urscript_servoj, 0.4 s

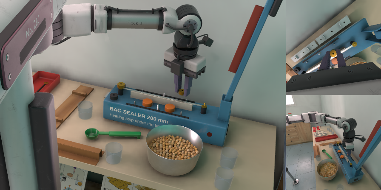R joints 4 92 90 78 -86 -86 -44, 710 -422 122, 10 -6 -99, -60 -80 -1, 20. Torso joints 610. Base. Camera -300 -310 710, 85 0 -52, 4 -100 7
servoj([0.0613, 1.5981, 1.5693, 1.3550, -1.5072, -1.4993, -0.7759])
rq_move(208)
set_torso([0.610])
set_base([0.000, 0.000, 0.0000])

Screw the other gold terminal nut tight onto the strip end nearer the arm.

servoj([0.1453, 1.5905, 1.5143, 1.2643, -1.5731, -1.5140, -0.0179])
rq_move(255)
set_torso([0.614])
set_base([0.000, 0.000, 0.0001])
